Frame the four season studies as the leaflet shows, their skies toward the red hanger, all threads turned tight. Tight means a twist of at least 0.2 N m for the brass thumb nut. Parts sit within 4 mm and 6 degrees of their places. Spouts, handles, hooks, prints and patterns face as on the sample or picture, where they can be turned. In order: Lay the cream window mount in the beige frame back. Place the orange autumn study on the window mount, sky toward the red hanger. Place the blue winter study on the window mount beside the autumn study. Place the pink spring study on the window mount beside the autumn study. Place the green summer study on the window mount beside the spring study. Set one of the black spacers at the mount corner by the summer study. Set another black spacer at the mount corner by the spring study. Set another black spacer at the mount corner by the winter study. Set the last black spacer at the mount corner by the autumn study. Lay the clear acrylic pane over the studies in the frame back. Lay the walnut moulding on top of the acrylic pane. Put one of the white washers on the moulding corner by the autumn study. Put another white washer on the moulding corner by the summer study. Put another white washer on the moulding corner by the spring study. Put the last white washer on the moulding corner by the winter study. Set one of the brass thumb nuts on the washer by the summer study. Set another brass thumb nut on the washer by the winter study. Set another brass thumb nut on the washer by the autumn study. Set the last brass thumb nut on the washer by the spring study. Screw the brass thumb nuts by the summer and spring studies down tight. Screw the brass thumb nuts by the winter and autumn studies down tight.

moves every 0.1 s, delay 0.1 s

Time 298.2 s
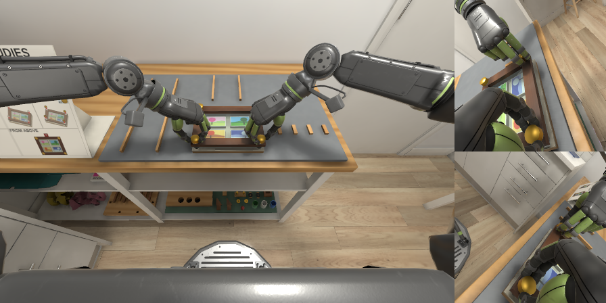C554 R526595331500600500402500481016t514534623i524566625m506566625r490541558l478540552e608545294 L476595330501600500402500481017t517466623i524434625m506434625r490458558l478459553e390532287 E500554

R503499500501529499500r500501499l500501499 L499498499500529500500
R503499500500529499500 L499499499500529500500t497480492i498515495m499513494r500499499l500500499
R503498500500525500500 L498498499500525500500
R503498500501519500500t506521492r499501499 L498498499500518500500e510503509
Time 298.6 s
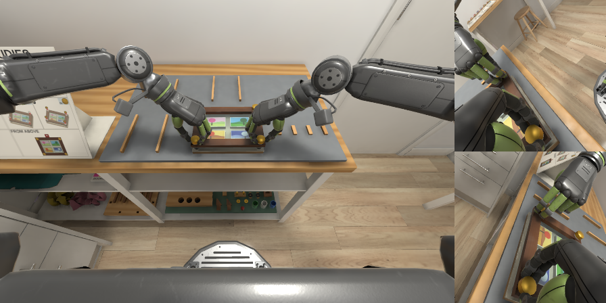C554 R526596331499600499402500521017t513534623i524566625m506566625r490542557l478542551e613542289 L476596331500600500402500521016t519466623i523434625m505435625r490457557l478459552e394538293 E500554

R502499500501511499500 L498498498500510500500
hold
Lt496480492m501513495r500500499l501499499
L498498499
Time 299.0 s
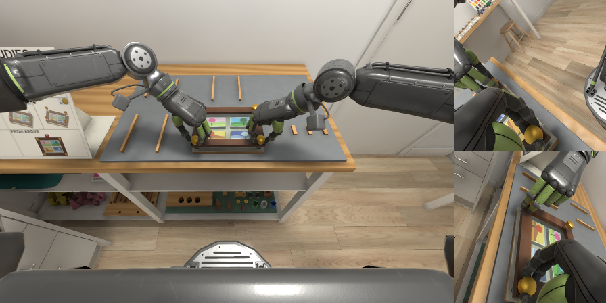C554 R526596331499600500406499533017t513534623i524565625m506566625r490542556l478542551e614540287 L476596330500600500406500533016t519466623i523434625m505436625r490457557l478459552e397539295 E500554

R503498501500502499500 L498498499500502500500
R503498501500506499500t507521491r500501500 L498498499500505501500
R503499501500512499500 L498498499500509501500t495480492
R503499501501519499500 L498498499500513500500
